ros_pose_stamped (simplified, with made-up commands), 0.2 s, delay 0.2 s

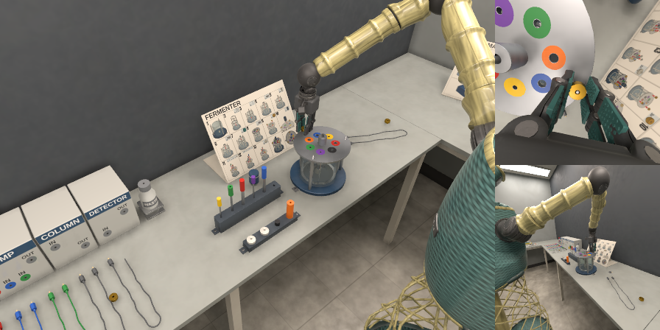R 636 -505 198, 0 0 -100, 94 -34 0, 23. Base. Camera 426 694 1112, 26 -68 -68, -94 -33 -3
pose: {position: {x: 0.6363, y: -0.5048, z: 0.1975}, orientation: {x: 0.818, y: 0.575, z: -0.001, w: 0.001}}
gripper: {position: 0.0233}
base: {forward: 0.0000, left: 0.0000, turn_left: 0.000}

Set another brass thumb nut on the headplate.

pose: {position: {x: 0.6372, y: -0.5064, z: 0.2026}, orientation: {x: 0.824, y: 0.567, z: -0.001, w: 0.002}}
gripper: {position: 0.0359}
